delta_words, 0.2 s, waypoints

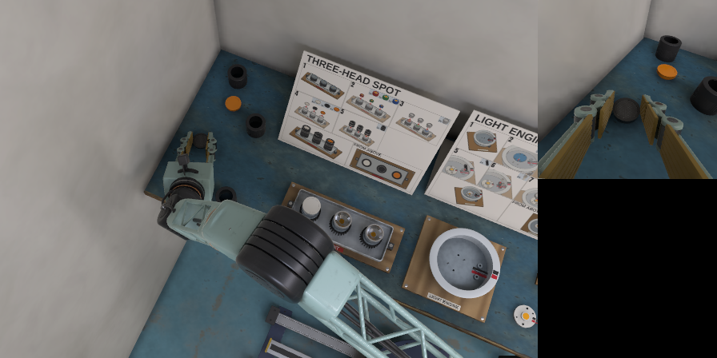R -191 1378 588, 3 57 82, 100 0 -3, 46. Base. Camera 1412, 1 95 32, 100 -1 0

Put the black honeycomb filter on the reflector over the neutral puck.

R right 13 up 14 near 8 cw 1 close 10 B500500500
